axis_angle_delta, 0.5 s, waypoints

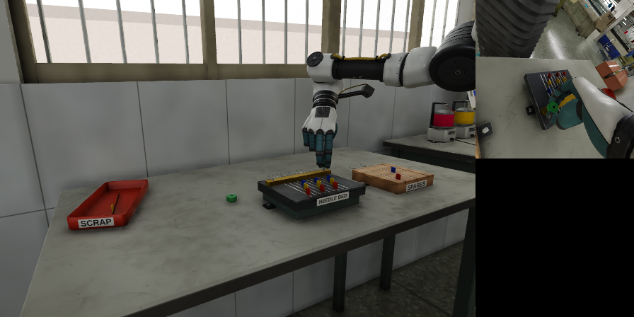R 405 -438 82, 0 0 -100, -10 100 0, 18, tips 15 30 124, 23 63 125, 6 64 125, -10 42 56, -22 42 51. Base. Camera 238 292 267, 49 -84 -23, -87 -49 -4

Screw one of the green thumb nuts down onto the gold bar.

position: 0.1 -0.1 -0.7; gripper: 0.4; thumb: 0.1 1.5 -0.5; index: -0.1 -0.8 -0.2; middle: 0.0 -0.9 -0.3; ring: 0.0 0.0 0.0; little: 0.1 -0.1 0.1
base: 0.0 0.0 0.0
